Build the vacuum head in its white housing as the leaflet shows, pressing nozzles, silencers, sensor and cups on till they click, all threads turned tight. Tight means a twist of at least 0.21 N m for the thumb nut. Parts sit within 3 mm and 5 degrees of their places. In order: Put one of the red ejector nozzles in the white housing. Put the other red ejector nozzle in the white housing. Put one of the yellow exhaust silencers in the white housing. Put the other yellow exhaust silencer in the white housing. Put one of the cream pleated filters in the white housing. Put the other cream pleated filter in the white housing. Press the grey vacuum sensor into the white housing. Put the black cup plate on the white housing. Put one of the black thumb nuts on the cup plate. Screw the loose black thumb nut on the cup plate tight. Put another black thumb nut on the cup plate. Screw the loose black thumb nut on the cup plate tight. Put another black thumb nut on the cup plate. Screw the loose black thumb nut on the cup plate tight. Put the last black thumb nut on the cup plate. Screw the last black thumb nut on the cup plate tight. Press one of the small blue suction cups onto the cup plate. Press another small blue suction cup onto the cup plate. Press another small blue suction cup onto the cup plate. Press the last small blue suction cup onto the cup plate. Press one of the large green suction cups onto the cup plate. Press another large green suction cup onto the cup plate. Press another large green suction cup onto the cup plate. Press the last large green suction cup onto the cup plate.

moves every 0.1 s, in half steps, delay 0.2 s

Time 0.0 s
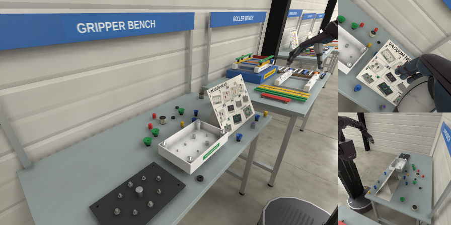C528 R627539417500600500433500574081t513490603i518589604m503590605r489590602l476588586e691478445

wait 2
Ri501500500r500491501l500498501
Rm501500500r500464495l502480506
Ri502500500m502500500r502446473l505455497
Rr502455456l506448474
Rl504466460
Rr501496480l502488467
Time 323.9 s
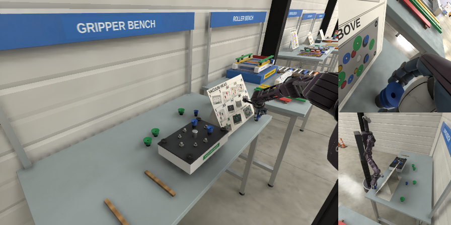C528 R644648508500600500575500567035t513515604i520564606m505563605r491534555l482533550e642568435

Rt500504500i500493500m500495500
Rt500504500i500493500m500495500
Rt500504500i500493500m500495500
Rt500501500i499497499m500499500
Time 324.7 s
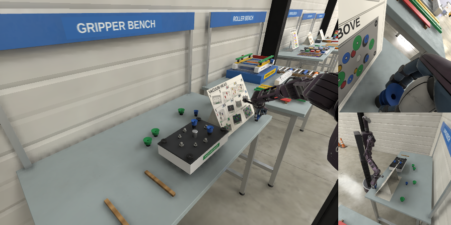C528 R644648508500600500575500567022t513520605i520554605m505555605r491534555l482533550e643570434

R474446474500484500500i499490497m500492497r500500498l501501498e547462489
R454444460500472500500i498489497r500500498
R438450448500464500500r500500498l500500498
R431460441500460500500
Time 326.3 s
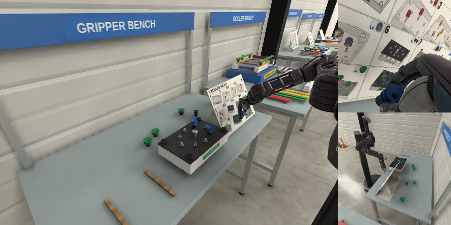C528 R598620469500600501487499599016t513524604i520552605m505553605r492536547l482535543e660545429

R434474443497460501500
R432472442499460502500
R432472442500460500500
R434472443500460500500e472496515
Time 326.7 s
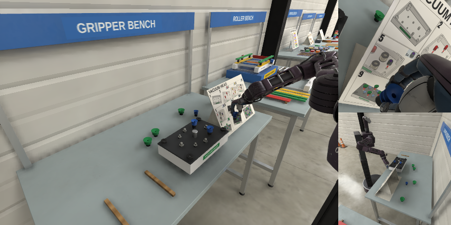C528 R586615459500600500462500593016t513524604i520552605m505553605r492536547l481535542e657543430

R433472445500460500500e473496517
R433472445500460500500e468496518
R434474443500460500500
R434474443500460500500
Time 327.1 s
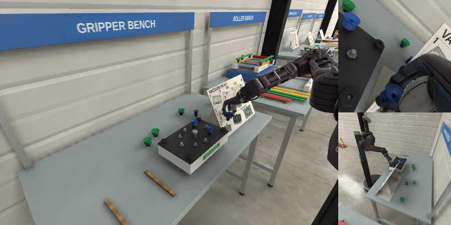C528 R573610448500600501437500578016t513524604i520552605m505553605r492536547l481535542e652541434

R432476442499460502500
R432480442497460501500
R433486445500460500500
R430494443500460500500
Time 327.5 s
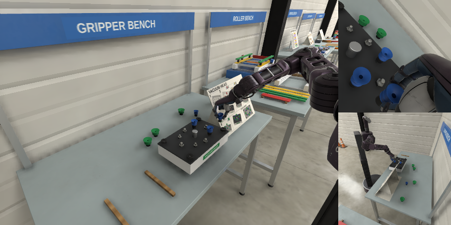C528 R559605436500600500418500557016t513524604i520552605m505553605r492536547l481535542e643540438

R428500442500460500500
R430506443500460500500t500515495i499492497
R430508443500460500500
R431508444499460502500
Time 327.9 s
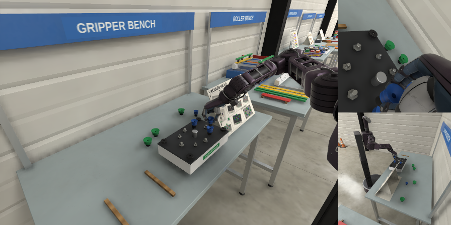C528 R544604425500600500405500531016t513524604i520552605m505553605r492536547l481535542e629541442

R438508448499464502500
R447508456500470500500t501513496i500494498
R464506471500480500500t501511497i500495499m499495498
R483502485t501509498m499496498
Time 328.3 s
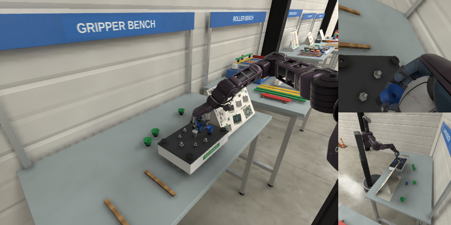C528 R531606414500600500400500504016t512524604i520552605m505553605r492536547l481535542e614545443

Ri499496499
hold
hold
Rt501512497i499494498m500494498
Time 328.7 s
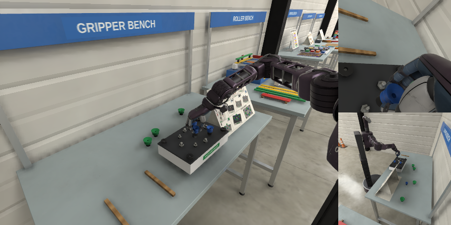C528 R527606412500600500400500498017t512523604i521552605m504553605r492536547l481535542e609547443

hold
R501500498
R503500499
hold
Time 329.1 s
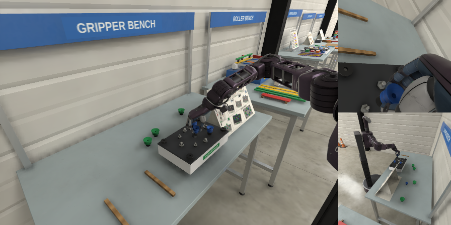C528 R527606412500600500400500498017t512523604i520552605m504553605r492536547l481535542e609547443

hold
hold
R499522497
R499544497
R499550497
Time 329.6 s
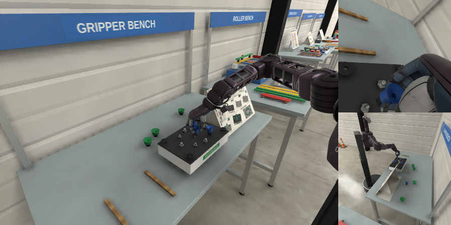C528 R528606412500600500400500498017t512523604i521552605m504553605r492536547l481535542e609547443

R498542499
R499530497
R501520498
R501514498
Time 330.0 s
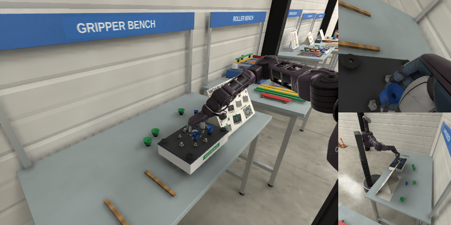C528 R527616412500600500400500498018t512523604i521552605m504553605r492536547l481535542e606549443

R501512498
hold
hold
hold
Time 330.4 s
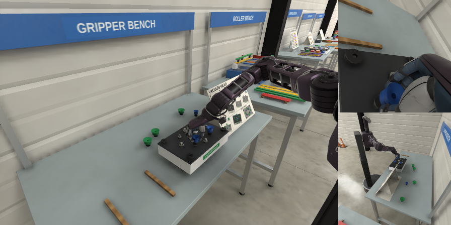C528 R528619412500600500400500498019t512521604i521553605m504554605r492536547l481535542e606549442

R499500497t501508498i499496499m500497499
Rt500501500i500499500m500499500
Rt500498500i500502500m500502500
Rt500496500i500504500m500504500
